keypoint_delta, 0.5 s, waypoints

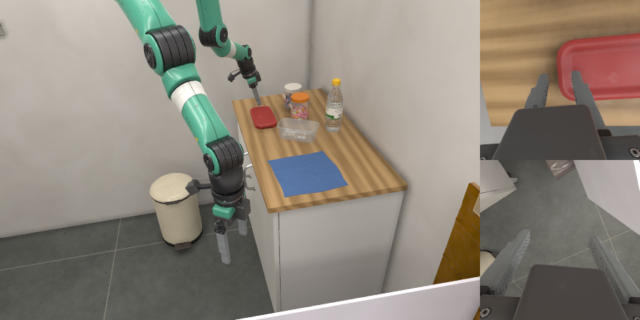R -61 622 571, 0 100 0, -42 0 -91, 80. L 28 710 1508, 23 96 14, 16 10 -98, 31. Base. Camera 771, -4 56 82, 100 8 0

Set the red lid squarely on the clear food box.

R500500500 L518524519485499470486510470 B500500500
